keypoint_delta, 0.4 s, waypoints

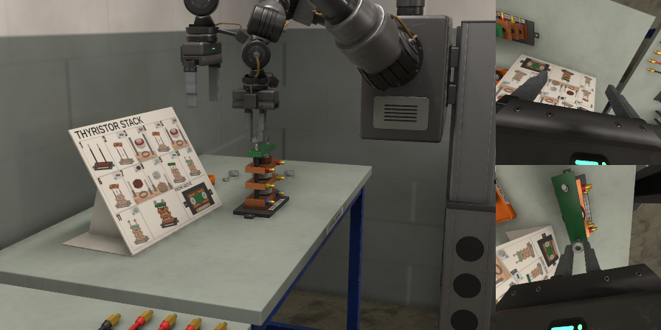R 19 285 1603, 0 100 0, 94 0 -34, 21. L -96 159 1366, 0 100 0, -32 0 -95, 110. Base. Camera 487, 0 22 98, 100 0 0

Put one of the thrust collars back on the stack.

R501501501518500491480500505 L500500499 B500500500
